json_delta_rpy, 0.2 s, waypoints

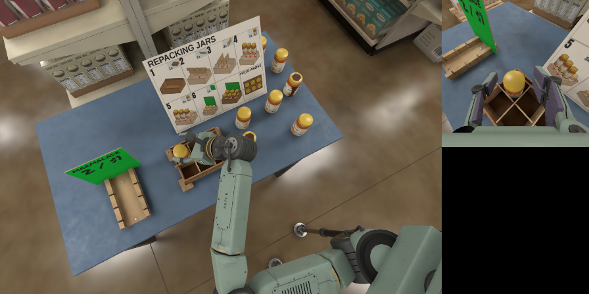R 814 87 133, 69 29 -66, 38 -92 0, 68. Base. Camera 563 184 823, 21 -25 -94, -76 -65 0

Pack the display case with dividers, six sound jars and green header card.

{"arm": {"position": {"x": -29.5, "y": -39.1, "z": 13.2}, "rotation": {"roll": 0.2, "pitch": -0.1, "yaw": -3.2}}, "base": {"forward": -0.1, "left": 0.0, "turn_left": 0.0}}
